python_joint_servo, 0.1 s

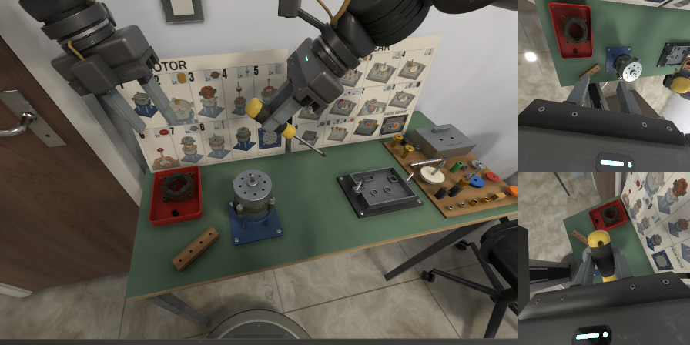R joints 117 31 -86 116 -52 25 103, 442 -19 282, 0 63 -78, 100 3 2, 33. L joints 146 35 -117 119 -54 44 3, 423 173 291, 0 -27 -96, 0 -96 27, 50. Torso joints 618. Base. Head 0 50. Camera 126 0 510, 64 0 -77, 0 -100 0
right.servo_j([2.037, 0.542, -1.508, 2.025, -0.906, 0.441, 1.792])
right.gripper.move(0.033)
left.servo_j([2.550, 0.608, -2.048, 2.074, -0.947, 0.763, 0.055])
left.gripper.move(0.050)
torso.move(0.618)
base.move(0.000, 0.000, 0.000)
head.move(-0.001, 0.873)

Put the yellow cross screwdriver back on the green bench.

right.servo_j([2.023, 0.460, -1.620, 1.948, -0.993, 0.421, 1.636])
right.gripper.move(0.000)
left.servo_j([2.575, 0.554, -2.145, 2.117, -1.083, 0.717, -0.053])
